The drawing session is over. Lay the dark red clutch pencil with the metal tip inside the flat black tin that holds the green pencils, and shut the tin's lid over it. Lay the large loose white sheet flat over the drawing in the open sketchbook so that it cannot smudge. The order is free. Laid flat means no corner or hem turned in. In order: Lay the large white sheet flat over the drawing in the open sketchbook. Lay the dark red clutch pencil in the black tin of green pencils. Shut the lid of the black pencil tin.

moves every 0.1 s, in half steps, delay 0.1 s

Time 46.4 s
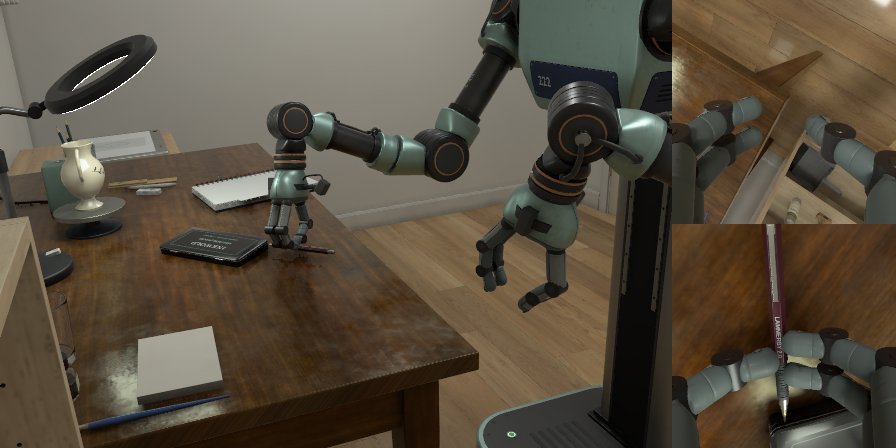C520 R471616534494597476452476415002t500488630i512507631m488507631e546586572 L548596437477594526561535429030t500524646i512477646m488477646e635571414

R491496506
R491494506
R491494506
R493492506
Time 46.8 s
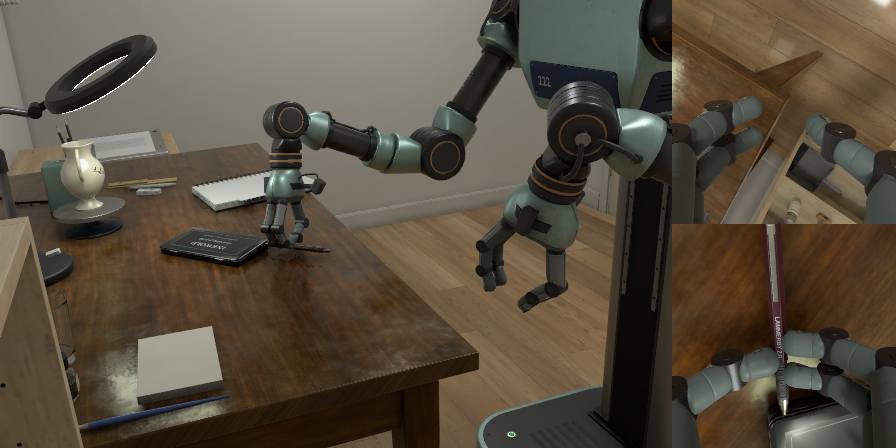C520 R469616535494597476452476415002t500488630i512507631m488507631e544585573 L548596437477594526561535429030t500524646i512477646m488477646e635571414

R493486504499500502500
R494482501
R496480499
R496480499498500500500
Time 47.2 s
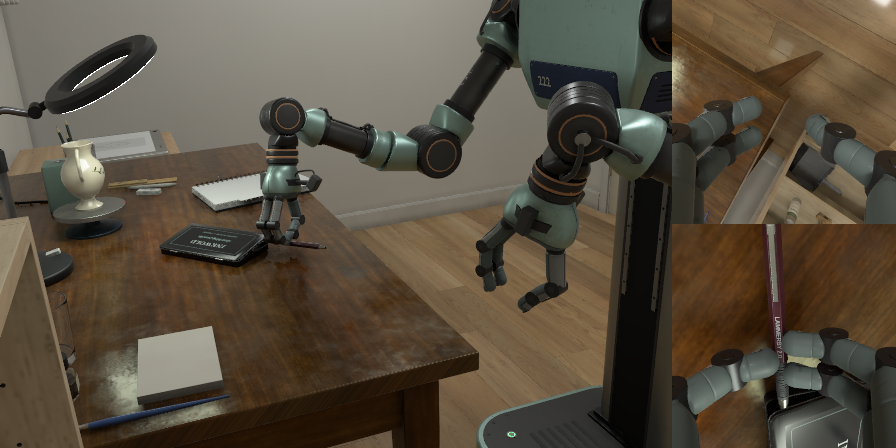C520 R468614536494597475452475416002t500488630i512507631m488507631e543584574 L548596437477594526561535429030t500524646i512477646m488477646e635571414

R498486499
R500494502498500500500
R502498501
hold
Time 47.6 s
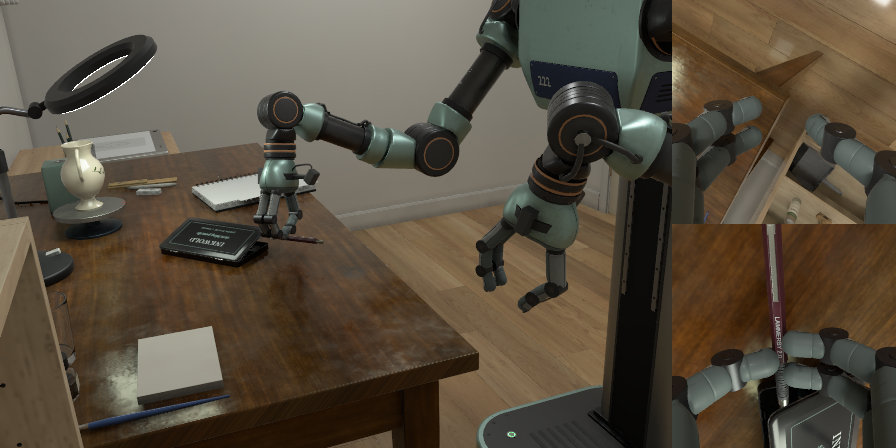C520 R467612535493596474452474416002t500488630i512507631m488507631e542583574 L548596437477594526561535429030t500524646i512477646m488477646e635571414

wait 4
R502498500
hold
hold
R500498502
R498490500499500502500
